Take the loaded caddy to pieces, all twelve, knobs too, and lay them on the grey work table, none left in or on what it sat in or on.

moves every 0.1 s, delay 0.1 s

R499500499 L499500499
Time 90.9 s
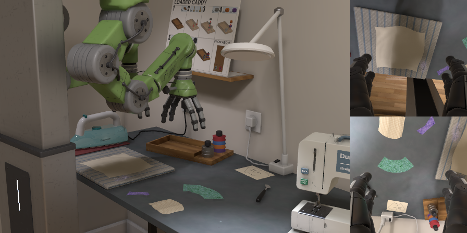C514 R502604661500600500429500570126t518426647i518574647m482574647r482426647e461569602 L453606711500600500571500430126t518574647i518426647m482426647r482574647e392569672

B504504500
B513513500
L500500502 B524523500
B532531500
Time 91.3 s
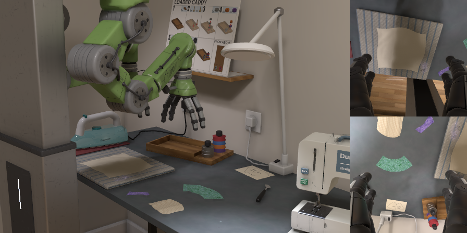C514 R501604666500600501429499570126t518426647i518574647m482574647r482426647e461569609 L453605716500600501571501430126t518574647i518426647m482426647r482574647e392570680

R500501509 B535534500
B532531500
B523522501
B511511500
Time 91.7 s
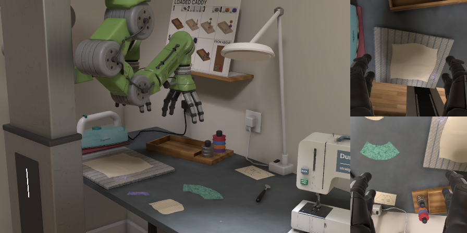C514 R502605690500600499429501570126t518426647i518574647m482574647r482426647e461569628 L453607740500600499571499430126t518574647i518426647m482426647r482574647e392569698

hold
hold
hold
hold
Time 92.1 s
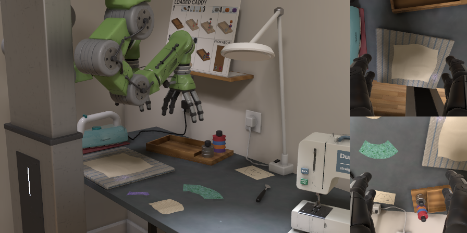C514 R501604686500600500429500570126t518426647i518574647m482574647r482426647e461569628 L453605736500600501571501430126t518574647i518426647m482426647r482574647e392569699

hold
R500500505
hold
hold
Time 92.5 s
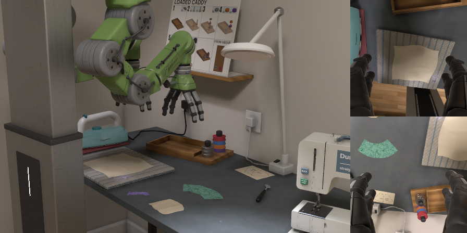C514 R502604689500600500429500570126t518426647i518574647m482574647r482426647e461569629 L454606739500600500571500430126t518574647i518426647m482426647r482574647e392569699

hold
hold
Lt500488505i500507503m500507503r500493503
Lt500456511i500522508m500522508r500478508
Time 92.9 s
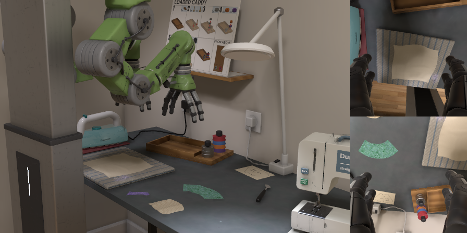C514 R502604688500600500429500570126t518426647i518574647m482574647r482426647e461569629 L453606737500600500571500430126t518571648i518427647m482427647r482573647e392569699

Lt500426504i500545510m500545510r500455510
Lt500409484i500553506m500553506r500447506
Lt500431476i500539502m500539502r500461502
Li500520500m500520500r500480500
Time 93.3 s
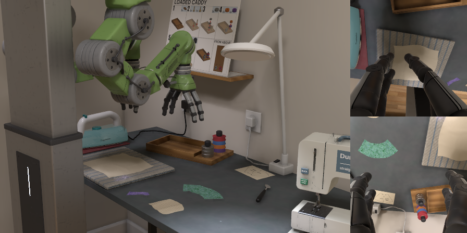C514 R502604688500600500429500570126t518426647i518574647m482574647r482426647e461569629 L453606738500600500571500430000t518478644i518469658m482481657r482519657e392569699

Lt500483489i500515499
Lt498491493i500525496m500509497r500491497
Lt494500498i500531486m500512488r500488488
Lt488512501i500526469m500511469r500489469
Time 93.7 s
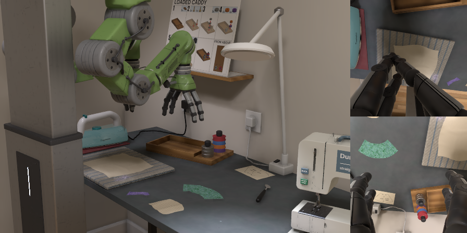C514 R502604688500600500429500570126t518426647i518574647m482574647r482426647e461569629 L454606738500600500571500430000t515481645i518474654m482494650r482506650e392569699

Lt486520502i500516459m500497458r500503458
Lt490517501i500511462m500495464r500505464
Lt496508499i500501476r500505479
Lt497505499i500497491m500496496r500504496
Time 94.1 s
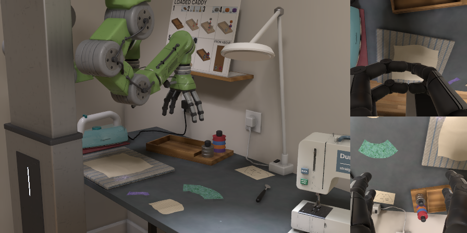C514 R502604688500600500429500570126t518426647i518574647m482574647r482426647e461569629 L454606738500600500571500430000t502498645i518489612m482490610r482510610e392569699

Li500499495m500498498r500502498
R500500500t500502500i500499500m500499500r500501500 L500500500t498502501
R504504508500499499500t500507500i500493500m500493500r500507500 L507505498504501495500t499500501r500500498
R509511518501498499500t500512500i500488500m500488500r500512500 L517511496509503489500m500500499
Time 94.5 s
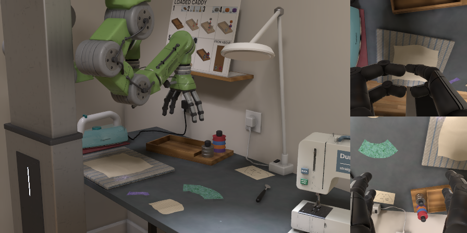C514 R503605689500600500428500570126t518429647i518571647m482571647r482429647e462570630 L455607738503600502571500430000t500501646i518488609m482489609r482511609e392572699

R515516528502498499500t500511500i500489500m500489500r500511500e507508511 L527517494511504486500e491532495
R520520534502497498500t500508499i500490499m500490499r500510499 L534521493511504486500t500499501i500501499
R521521539502497498500t500506500i500489500m500489500r500511500 L538523492511504485500
R522522540502497498500t500505500i500489500m500489500r500511500 L539523492512504484500
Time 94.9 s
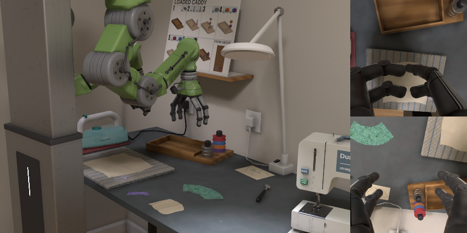C514 R511614703502600501425501567098t518442647i518556647m482556647r482444647e469574641 L469616735523596518566498425000t500500647i518488608m482489608r482511608e389586698

R522523540502498498500t500506500i500488500m500488500r500512500 L540524491512504484500
R521523539503498497500t500507500i500489500m500489500r500511500 L540524491511504484500
R521522539503497497500t500508500i500489500m500489500r500511500 L539524491511504484500
R521522539503497497500t500508500i500488500m500488500r500512500 L539525491512504484500
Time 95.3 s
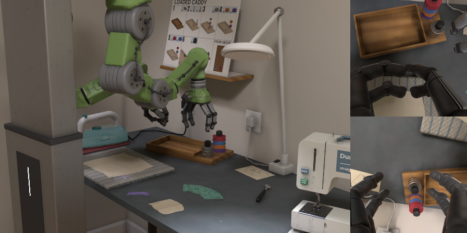C514 R522625723504600503423502563073t518452647i518541647m482541647r482459647e478578655 L490627732547582533561497421000t500500647i518489608m482489608r482511608e387594698

R520522537503497497500t500509500i500488500m500488500r500512500 L539526492512504484500
R518522533503497498500t500509500i500488500m500488500r500512500e514506524 L539525492512504484500e499505501
R514519525503498498500t500509500i500495500m500495500r500505500 L537523492512504485500
R510516517503498497500t500512500i500495500m500495500r500505500 L533522493512504485500
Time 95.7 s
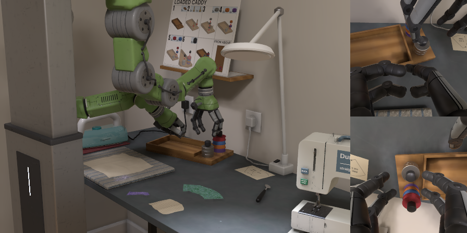C514 R529635736507600505420502561050t518463647i518530647m482530647r482470647e485579667 L508637729565562543556499417000t500500647i518489608m482489608r482511608e389597698

R505510508503498498500t500505500i500498500m500498500r500502500 L526518494512505484500
R501503502t500503499i500491498m500491498r500509498 L519514495511505485500
Rt500503500i500499500m500499500r500501500 L510508496507504490500
Ri500497499m500497499r500503499 L503504498
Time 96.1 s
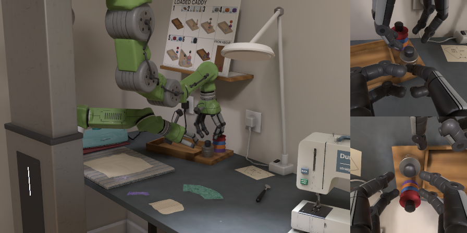C514 R530637738508599507420502559039t518470646i518525646m482525646r482475646e485580668 L516642727577545546551500414000t500500647i518489608m482489608r482511608e392600698

Rt500508499i500493498m500493498r500507498
Rt500503500i500502500m500502500r500498500 L499500500501500500500
hold
hold
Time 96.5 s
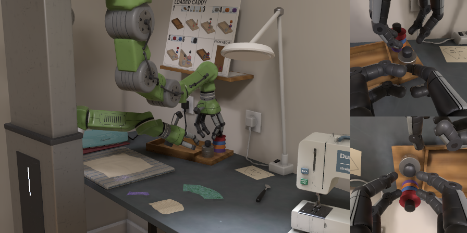C514 R530637738508599507420502559034t518474646i518524646m482524646r482476646e485580668 L516642727577544546551500414000t500500647i518489608m482489608r482511608e391600698

Ri500503501m500503501r500497501
hold
L499499500
R498499499
hold
L499499499
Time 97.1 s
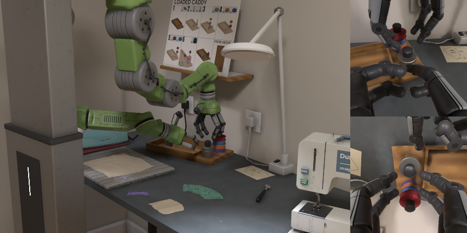C514 R530637738508599507420502559038t518473647i518527647m482527647r482473647e485580667 L516642727577544546551500414000t500500647i518489608m482489608r482511608e391600698

hold
hold
R500508502 L504501503
R501516503t500503500i500497500m500497500r500503500 L509502507
R501516502t500508500i500491500m500491500r500509500 L511503509
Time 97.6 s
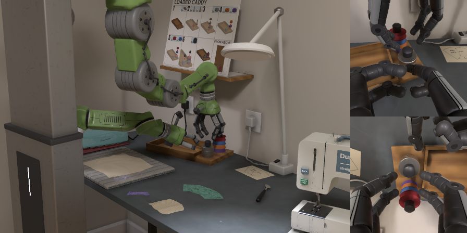C514 R530640739508599507420502559036t518474647i518527647m482527647r482473647e485580668 L518643729577544546551500414000t500500647i518489608m482489608r482511608e394600698

R500512500t500512500i500488500m500488500r500512500 L510503508
R499506499t500503500i500495499m500495499r500505499 L507503505
Rt500506498i500490497m500491497r500509497 L505503503
Rt500510495i500484493m500487494r500513494 L502504501
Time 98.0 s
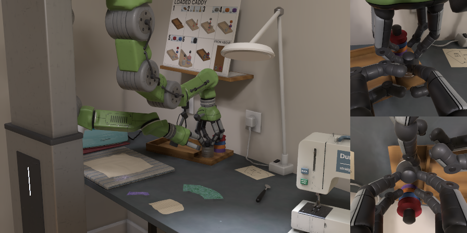C514 R530643739508599507420502559023t518481647i518520647m482517646r482483646e485581668 L521644731577544546551500414000t500500647i518489608m482489608r482511608e398600699

Rt500511496i500484494m500487495r500513495 L500504500
Rt500512496i500483494m500490497r500510497
Rm500495499r500505499
R500496499 Lt500501500
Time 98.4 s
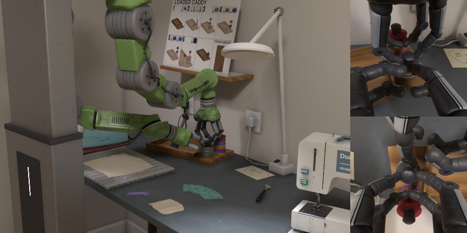C514 R530644739508599507420502559021t518482646i518519646m482506643r482494643e485581668 L522645731577544546551500414000t500499647i518489608m482489608r482511608e398600699

R500492499
R499489500 Lt499502499
R499488500
R499493499
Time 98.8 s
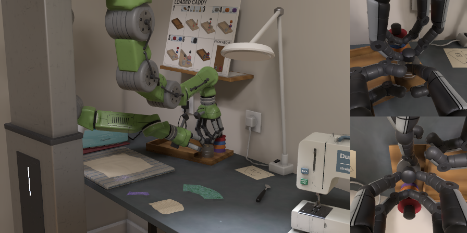C514 R530640739508599507420502559021t518482646i518519647m482506643r482494643e485580668 L522645731577544546551500414000t501500646i518489608m482489608r482511608e398600699

Lt499502500
hold
hold
R506494492 L495498497
R513490483 L489494494
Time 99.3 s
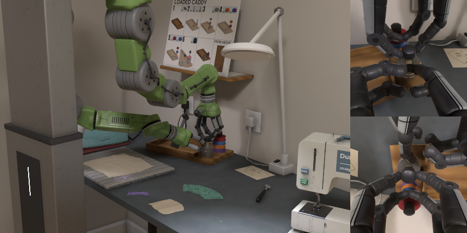C514 R531639738508599507420502559021t518482646i518519647m482506643r482494643e486580668 L521645731577544546551500414000t501501646i518489608m482489608r482511608e397600699

R519497473 L483489490500498499500
R522508466 L477485489500496499500t500498500
R515514460 L467485494500495500500
R505516458 L458485500500495500500
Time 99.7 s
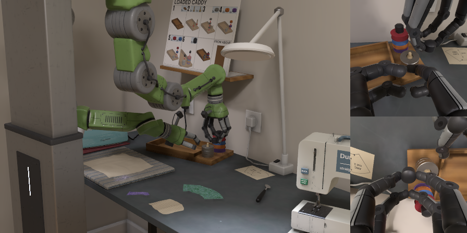C514 R539640726508599507420502559021t518482646i518519647m482506643r482494643e486583659 L513641728576544548554500416000t500501646i518489608m482489608r482511608e387599699

R494520459 L453486504501495500500
R488523463 L453486507501495500500
R489527474 L456488508500495499500
R493530485 L461489508500495499500
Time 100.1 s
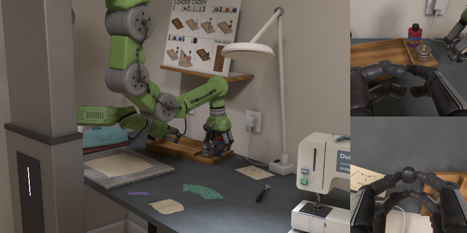C514 R537649709508599508420502559021t518482646i518519647m482506643r482494643e479590647 L493635730572544554560500420000t500500646i518489608m482489608r482511608e369596699

R497525493 L470492507501495500500
R499519497t500509497i500487496m500497499r500503499 L478494505501495500500
R500510499t500503499i500495499m500499500r500501500 L488496502
R499504499t500499500i500501500m500501500r500499500 L496498500
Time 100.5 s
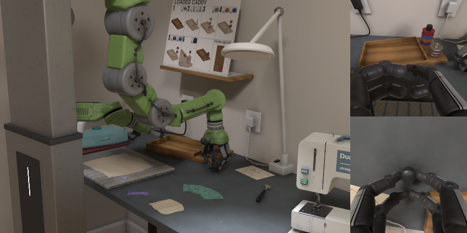C514 R535659706507599507420502559021t518482646i518519647m482507643r482493643e478592646 L481632733569544558565500424000t500500646i518489608m482489608r482511608e361593700

R499501499t500499500i500501500m500501500r500499500
Rt500499500i500502500m500502500r500498500
Rt500498500i500503500m500503500r500497500
Rt500495499i500507500m500508501r500492501
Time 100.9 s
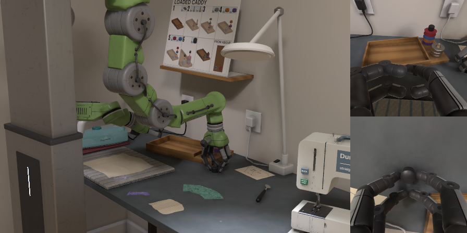C514 R535660706508599507420502559024t518479647i518520646m482508643r482492643e478592646 L480632733568544558565500424000t500500646i518489608m482489608r482511608e361593700

Rt500491499i500511500m500515502r500485502
Rt500494500i500512501m500514503r500486503
Rt500498500i500511501m500511502r500489502
R500492500i500509501
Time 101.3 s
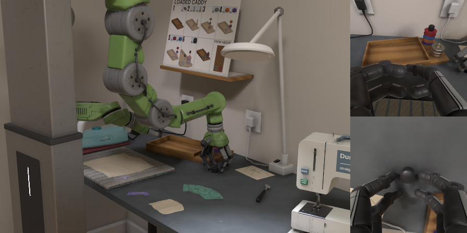C514 R535660706508599507420502559040t518472646i518528646m482524646r482476646e478592646 L480632733568544558565500424000t500500646i518489608m482489608r482511608e361593700

R499481501t500501500
R498468507i500498500
R496460514t500498500i500497500m500504500r500496500
R492461526499500500500t500494500i500499500m500507500r500493500
